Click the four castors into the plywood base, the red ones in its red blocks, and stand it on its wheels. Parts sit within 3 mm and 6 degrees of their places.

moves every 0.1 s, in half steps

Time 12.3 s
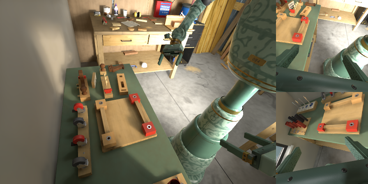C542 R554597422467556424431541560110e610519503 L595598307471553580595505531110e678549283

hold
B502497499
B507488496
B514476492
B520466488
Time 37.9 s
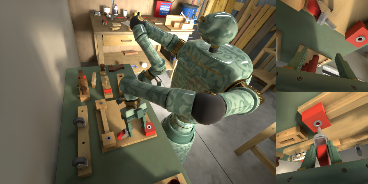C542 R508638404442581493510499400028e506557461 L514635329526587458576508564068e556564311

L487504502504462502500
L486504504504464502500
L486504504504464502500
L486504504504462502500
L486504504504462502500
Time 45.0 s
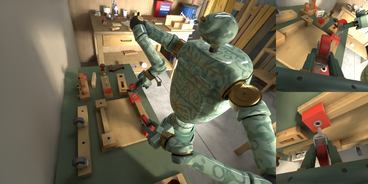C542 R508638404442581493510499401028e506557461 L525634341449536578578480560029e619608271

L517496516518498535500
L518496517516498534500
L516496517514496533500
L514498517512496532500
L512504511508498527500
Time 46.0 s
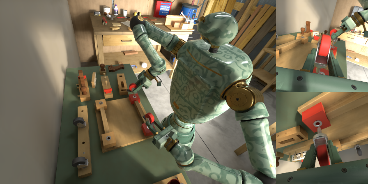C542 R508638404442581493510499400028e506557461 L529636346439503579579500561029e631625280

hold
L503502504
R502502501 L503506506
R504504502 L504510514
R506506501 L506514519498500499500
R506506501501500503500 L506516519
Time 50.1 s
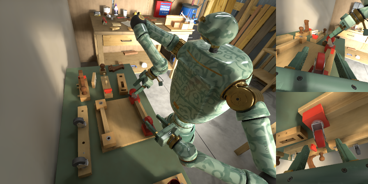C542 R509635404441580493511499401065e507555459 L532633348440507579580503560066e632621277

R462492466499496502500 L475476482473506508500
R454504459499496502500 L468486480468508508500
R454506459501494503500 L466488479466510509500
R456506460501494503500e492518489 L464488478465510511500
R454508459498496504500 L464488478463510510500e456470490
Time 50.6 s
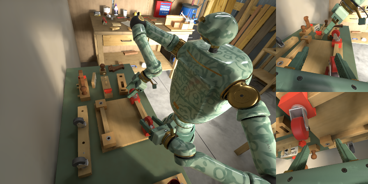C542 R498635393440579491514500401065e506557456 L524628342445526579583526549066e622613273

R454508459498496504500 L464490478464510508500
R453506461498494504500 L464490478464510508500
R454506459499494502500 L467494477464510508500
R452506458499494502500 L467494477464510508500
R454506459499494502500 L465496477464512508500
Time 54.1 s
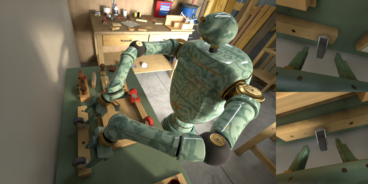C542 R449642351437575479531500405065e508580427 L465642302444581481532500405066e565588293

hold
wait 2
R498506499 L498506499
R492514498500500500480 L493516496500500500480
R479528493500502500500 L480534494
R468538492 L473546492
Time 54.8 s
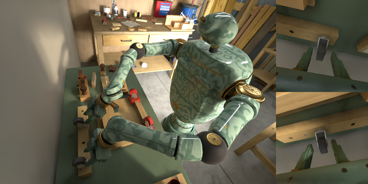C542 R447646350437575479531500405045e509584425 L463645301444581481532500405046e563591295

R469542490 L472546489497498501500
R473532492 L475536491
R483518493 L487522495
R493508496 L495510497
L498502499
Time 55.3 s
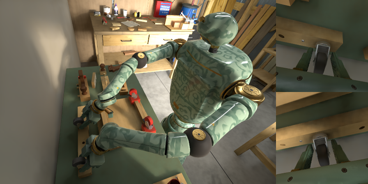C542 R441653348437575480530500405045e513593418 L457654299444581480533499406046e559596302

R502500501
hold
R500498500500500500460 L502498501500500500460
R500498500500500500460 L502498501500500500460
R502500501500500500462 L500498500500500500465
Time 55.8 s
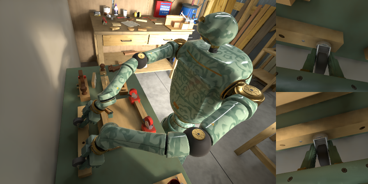C542 R441654348437575480530500405028e513593418 L457654299444581480533499406029e559596302

hold
R502498501
R502492501 L502492501
R502482501 L502480501
R502458501 L502458501
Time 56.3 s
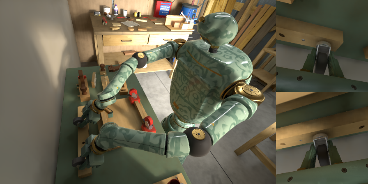C542 R441652348437575480530500405028e512592419 L457653299444581480533499406029e559596301

R501440503 L502440501
R502432505 L504432505
R505436512 L509436509
R513452530 L522452526
R523472554e471460575 L536470547
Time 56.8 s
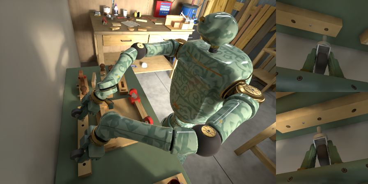C542 R442637351437575480531500405028e509580425 L459638302444581480533499406029e561586298

R535486578 L550486568
R541494593 L560494582
R544498599 L564500584
R544500599499500497500 L562504579
R539508587 L550508563
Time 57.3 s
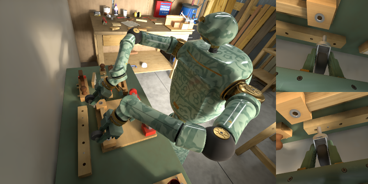C542 R452635374437574479531499405028e502570452 L474636322444580479533499406029e565582293

R533512570 L536512547
R522512544 L520510527
R511508522 L508504511
R504504509
hold
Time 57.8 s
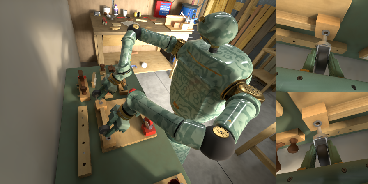C542 R457638385437575479531499405028e502570463 L478639328444580480533499406029e564581294

hold
hold
hold
R502500501 L503502499
R502504501 L503504499
R502506501 L503506499
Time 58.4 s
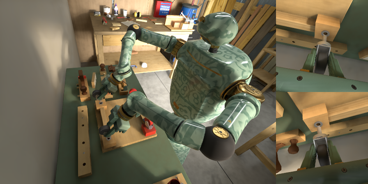C542 R457639385437575479531499405028e502570463 L478639328444580480533499406029e564582294

R503506499 L501506498
R504506500 L501506498
R502508501 L502508501
R502514501 L502514501
R500520500 L502520501
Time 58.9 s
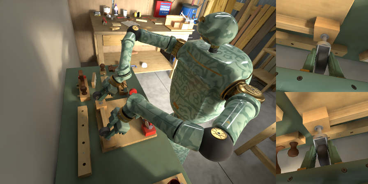C542 R457642385437575479531499405028e502572462 L478643328444580480533499406029e564583294

R500524500 L500524500e500524500
R501524498 L500526500e500526500
R501526498 L500526500e499520502
R500524500 L500524500e499514502
R500524500 L500524500
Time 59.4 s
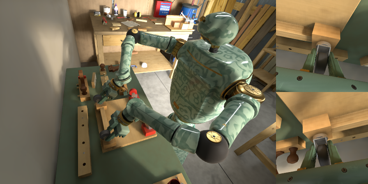C542 R457648385436574479531499405028e501576461 L478649328444580479533499406029e564588294

R500530500 L498530499
R498534499 L498534499
R499536497 L498536499502500496500
hold
R499534497
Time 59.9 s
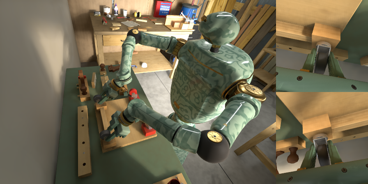C542 R457648385435573479530499405029e501577460 L478649328442579479533499406029e564589294

R498524499 L498526499
R500512500 L500514500
R501504498 L500504500
R503496499 L503496499
R503494499 L503494499
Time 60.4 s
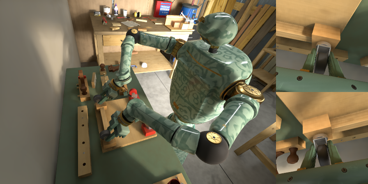C542 R457648385437574479531499405029e501576461 L478649328443580480533499406029e564589294

hold
hold
R502496501 L502496501
R502500501501500498537 L502500501501500498537
hold
R504502502
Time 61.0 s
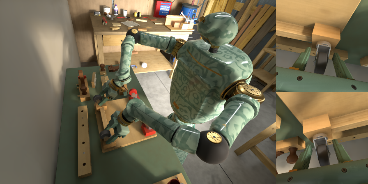C542 R457648385437575479531500405066e501575461 L478649328444580480533499406066e564588294

hold
hold
R502496501 L502496501
R504486502 L504488502
R506464501 L508466502
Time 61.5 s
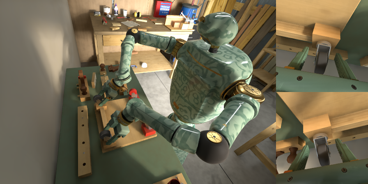C542 R457647385437575479531499405065e501575461 L479648328444581480533499406066e564588294

R511442501498502499500 L513446500504496497500
R513426500497508494500 L522436498508490493500
R511424497493514487500 L528438495512484486500
R508444493492520482500 L528456490517478482500
R506470489490524476500 L526478489518476480500
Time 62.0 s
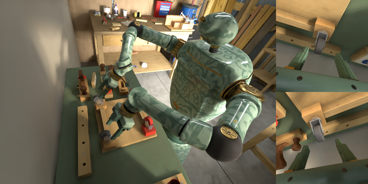C542 R460630385442579481521493403065e504565463 L484633327454587482544505410066e566578292

R506492485488524475500 L526492489518474480500
R506502485488524475500 L528494490519474481500
R507506488488526475500 L528494490519476481500
R508506486488526475500 L528494490520476479500
R508510486488526475500 L528492490519474478500
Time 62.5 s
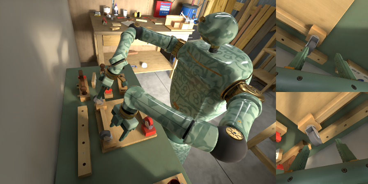C542 R462630381458589484495480402065e503567458 L492632324474596490565510424066e568577291

R506508485487524477500 L528492490518474480500
R508508486486524476500 L528494490519476481500
R508508486488524475500 L530494491519476481500
R506506485488526475500 L527492492519476481500
R506506485488526475500 L527492492520476479500
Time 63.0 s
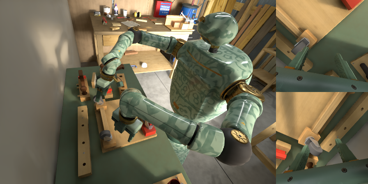C542 R463632377476595481467474409065e502572454 L499630322492600505582509444066e570577289

R508506486487524477500 L527492492519474478500
R507506483487524477500 L527490492518474480500
R507506483488526475500 L527490492519476481500
R507506483486526475500 L526490494519476481500
R507506483486524475500 L526490494519474481500
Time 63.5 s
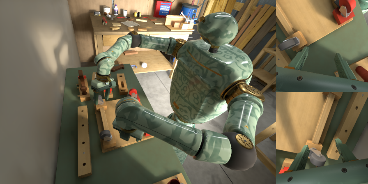C542 R465634372493596474440475424065e502578451 L506627320507597523594501466066e572578287

R507504483487524477500 L526490494519474478500
R507506483487526477500 L526490494519476478500
R507510483488526475500 L526490494519476481500
R507518483488524475500 L524490493519476481500
R505522482488524475500 L524488493519476481500
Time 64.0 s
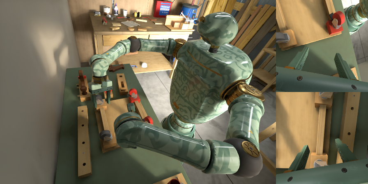C542 R466637367508593463420484443065e501584448 L513625318517589543598487487066e575580284

R505528482488524475500 L524488493519474481500
R507528483487524477500 L523488494519476481500
R507526483486524479500 L522488494517478482500
R503522486490522481500 L519490494516480483500
R502516492493514487500 L514492496511486488500
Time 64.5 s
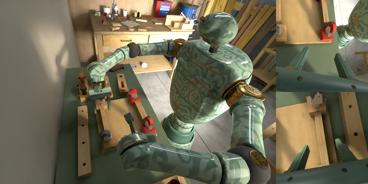C542 R467644363517585451407498463065e502593447 L518622316519577561596472506066e580584280

R503508495497506494500 L508496498506494494500
hold
hold
L502498501500500500500
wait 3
R499498502
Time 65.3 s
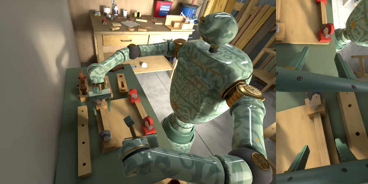C542 R467646362519584449406500465065e502594447 L519621316520575564595469508066e581584280

hold
hold
hold
R505506496
R507516490498502499478
R511534479
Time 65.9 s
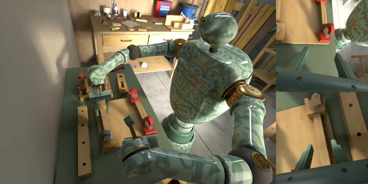C542 R468648361519584449406500466043e502595446 L519621316520575564595469508066e581584280

R516546470
R516548470
R512538474
R507526483
R504512493
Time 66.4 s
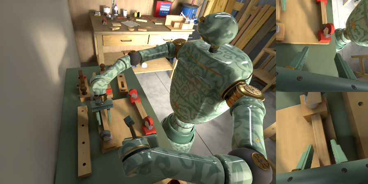C542 R471658354519584449406500466043e505601439 L519621316520575564595469508066e581584280

R501504498
hold
hold
R502498501500500500460
R502498501500500500460
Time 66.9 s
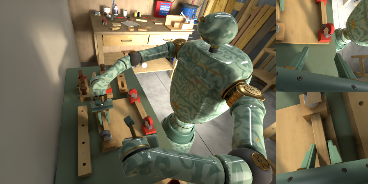C542 R471659354519584449406500466023e505602439 L519621316520575564595469508066e581584280

R502498501499500502471
hold
hold
R502494501 L501500503503498499500
R502488501500500504500 L502500505504494497500
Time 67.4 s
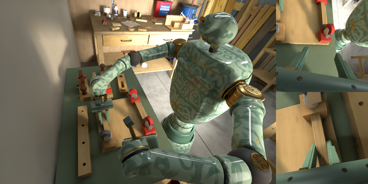C542 R471659354519584448406500466024e505602439 L519622316519574565594468508066e581585280

R505470503496500512500 L501500510507490492500
R510448503493500521500 L501500514511486488492
R515426506489500528500 L498500520515480485500
R521414507486500534500 L497502519517476484500
R527408510485500535500 L497502519518476483500
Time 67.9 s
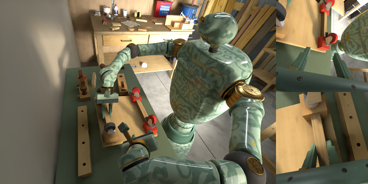C542 R474644356500582443408477467024e502596452 L518623320516562576587455519058e582589279

R532406513484500534500 L498502520518476483500e508536498
R538410514484498534500 L497502519518476483500
R542416516484498534500 L497502519518478483500
R548420517485498533500 L496502516515480485500
R550424518485498533500 L497502514513484489500
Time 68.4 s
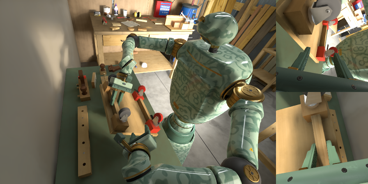C542 R485624360475569432422444473024e501586468 L516624325508548588574438527058e584598279

R553428520486498534500 L500500509508490493500
R555434521487498532500 L503498504504494497500
R550446518488498526500 L502498501501498498500
R538458514492498519500
R525472509494498511500
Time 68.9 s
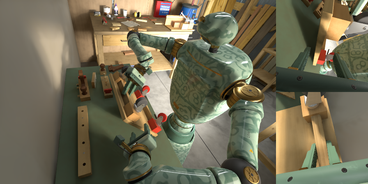C542 R497612365459553426439424480024e502582475 L516624326506545589571435527058e585599279

R513482505498498504500 L502500501
R506488501500498500500
hold
hold
hold
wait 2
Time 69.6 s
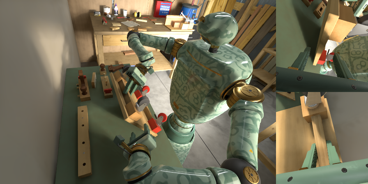C542 R498611365458552425440423479024e502582475 L516624326506545589571435527058e585599279

L504498502
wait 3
L503502506
L503506515499500502480
L502514530499502502500
L502520542499504502500
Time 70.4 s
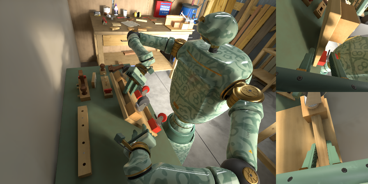C542 R498611365458552425440423479024e503582475 L516626329507545589572436527038e585601279

L503524549499504502500
L505524550
L506520544
L507514533
L506508519
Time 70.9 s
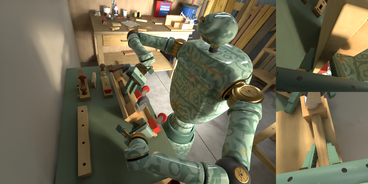C542 R498611365458552425440423479024e502582475 L516632341508546589573437526038e584605281

L504504509
L503500504
hold
hold
L502498501499500502462
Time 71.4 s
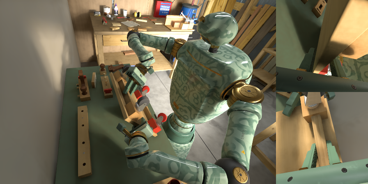C542 R498611365458552425440423479024e502582475 L516633342508546589573437526033e584606281

hold
L502498501500500500500
hold
R504498502501500498532
hold
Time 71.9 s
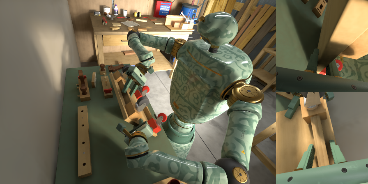C542 R498610364458552425440422480053e503582475 L516633342508546589572436527018e584606281

L504496502
L504494502
hold
R504498505
R510494507
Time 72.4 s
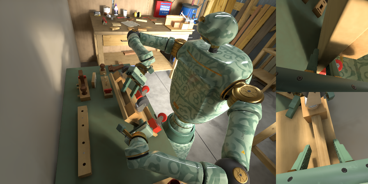C542 R498610365459553426439423479056e503582476 L516633342508546589572436527018e584606281

R521488520
R532480533501500498500
R546474550502500492500
R554472561504500484500
R554474563507498474500
